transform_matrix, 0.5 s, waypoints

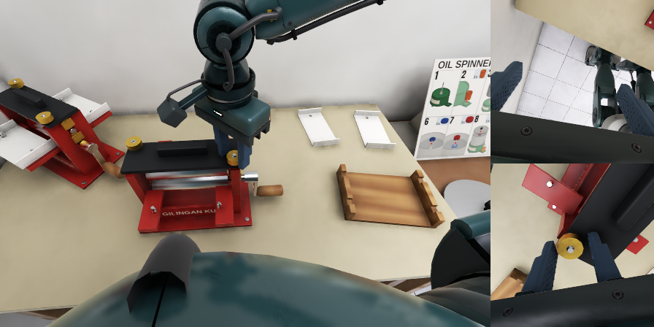R 380 -71 193, 1 -1 -100, 82 57 0, 37. L 299 387 377, 0 0 -100, 0 -100 0, 110. Base. Head -15 50. Camera 104 -20 501, 62 -16 -76, -25 -97 0
right matrix: -0.568 0.823 0.008 0.380 0.823 0.568 -0.011 -0.071 -0.014 0.000 -1.000 0.193; gripper: 0.037
left matrix: 1.000 0.001 0.000 0.299 0.001 -1.000 0.000 0.387 0.000 0.000 -1.000 0.377; gripper: 0.110
base: 0.000 0.000 0.000
head: -0.257 0.870

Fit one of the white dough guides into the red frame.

right matrix: -0.564 0.826 0.008 0.382 0.826 0.564 -0.012 -0.087 -0.014 0.000 -1.000 0.218; gripper: 0.038
left matrix: 1.000 0.001 0.000 0.299 0.001 -1.000 -0.001 0.387 0.000 0.001 -1.000 0.377
